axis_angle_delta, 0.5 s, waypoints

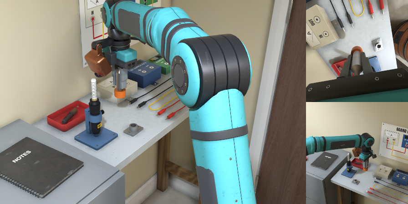R 629 -575 126, 0 0 -100, -93 37 0, 22. Camera 83 458 723, 33 -80 -50, -92 -40 3

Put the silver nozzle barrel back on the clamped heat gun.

position: 0.6 8.2 11.3; rotation: 0.00 0.00 1.00 35.0; gripper: 0.1
